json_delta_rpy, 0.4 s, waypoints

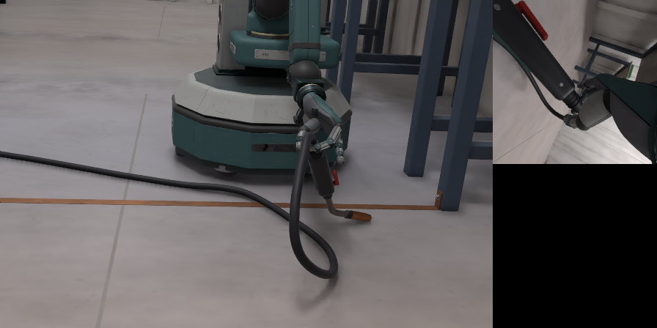R 699 -21 257, 68 -57 -46, 63 78 -4, 40, tips 14 28 124, 23 118 119, 7 49 122. Base. Camera 1890 -353 652, -93 16 -33, 14 99 6

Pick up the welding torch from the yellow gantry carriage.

{"arm": {"position": {"x": -10.8, "y": -18.1, "z": 56.7}, "rotation": {"roll": -5.6, "pitch": -0.1, "yaw": 1.0}, "grip": 0.41, "thumb": {"thumb_x": -0.1, "thumb_y": 0.1, "thumb_z": 0.0}, "index": {"index_x": 0.2, "index_y": 3.2, "index_z": -2.1}, "middle": {"middle_x": -0.3, "middle_y": -1.7, "middle_z": -1.6}}}
